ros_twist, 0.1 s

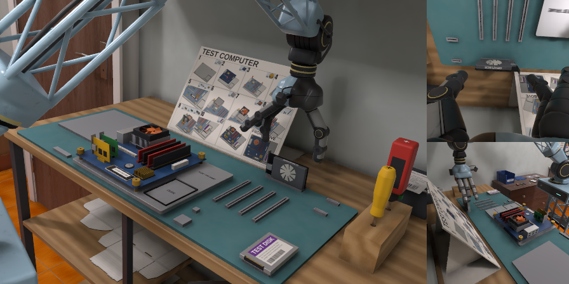R 826 40 120, 0 0 -100, -23 97 0, 129, tips 0 -78 176, 30 125 157, 0 75 178, -30 124 157. Base. Camera 79 -598 514, 57 72 -39, 80 -59 8

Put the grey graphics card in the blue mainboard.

twist: {linear: {x: -0.006, y: -0.004, z: -0.041}, angular: {x: 0.00, y: 0.00, z: 0.00}}
gripper: {position: 0.130}
thumb: {thumb_x: 0.000, thumb_y: 0.000, thumb_z: 0.000}
index: {index_x: 0.000, index_y: 0.000, index_z: 0.000}
middle: {middle_x: 0.000, middle_y: 0.000, middle_z: 0.000}
ring: {ring_x: 0.000, ring_y: 0.000, ring_z: 0.000}
cmd_vel: {linear: {x: 0.000, y: 0.000}, angular: {z: 0.00}}
